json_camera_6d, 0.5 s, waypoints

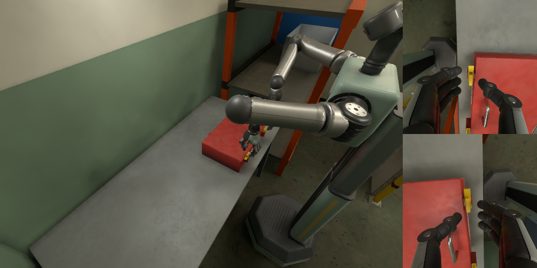R 441 -60 1275, 1 73 69, 82 39 -42, 30, tips 0 -25 145, 23 23 147, 0 23 147, -23 23 147. L 272 94 1083, 1 72 69, -80 -41 44, 32, tips 0 25 145, 23 -24 146, 0 -24 147, -23 -24 147. Base. Camera 1016, -1 -73 -69
{"right": {"position": [0.441, -0.060, 1.275], "rotation": [0.569, -0.567, 0.595, 0.822, 0.386, -0.418], "gripper": 0.030, "thumb": [0.000, -0.025, 0.145], "index": [0.023, 0.023, 0.147], "middle": [0.000, 0.023, 0.147], "ring": [-0.023, 0.023, 0.147]}, "left": {"position": [0.272, 0.094, 1.083], "rotation": [-0.599, 0.556, -0.576, -0.801, -0.410, 0.436], "gripper": 0.032, "thumb": [0.000, 0.025, 0.145], "index": [0.023, -0.024, 0.146], "middle": [0.000, -0.024, 0.147], "ring": [-0.023, -0.024, 0.147]}, "base": [0.000, 0.000, 0.000]}

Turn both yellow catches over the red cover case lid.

{"right": {"position": [0.440, -0.058, 1.277], "rotation": [0.569, -0.567, 0.595, 0.822, 0.386, -0.418], "gripper": 0.026, "thumb": [0.000, -0.022, 0.145], "index": [0.023, 0.021, 0.147], "middle": [0.000, 0.021, 0.147], "ring": [-0.023, 0.021, 0.147]}, "left": {"position": [0.280, 0.091, 1.098], "rotation": [-0.592, 0.560, -0.580, -0.806, -0.404, 0.432], "gripper": 0.026, "thumb": [0.000, 0.023, 0.145], "index": [0.023, -0.020, 0.146], "middle": [0.000, -0.021, 0.147], "ring": [-0.023, -0.021, 0.147]}, "base": [0.000, 0.000, 0.000]}
